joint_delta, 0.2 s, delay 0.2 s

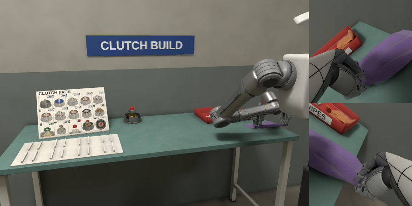R joints 44 70 -93 140 4 -75 105, 453 -244 26, 0 1 -100, 100 -6 0, 0, tips 18 45 133, 26 60 135, 6 61 135, -11 46 60. L joints 41 20 -78 121 6 -103 88, 466 -40 26, 0 0 -100, -100 7 0, 1, tips 17 -42 133, 25 -59 135, 7 -58 135, -11 -46 60. Torso joints 810. Base. Camera -834 980 564, 94 -23 -25, -24 -97 0

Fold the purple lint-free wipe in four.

R510492491500501493507500t500506498i499496499m500497499r500500500 L497507501505499503499499t500494498i500502499m500503499r500500500 B500500500
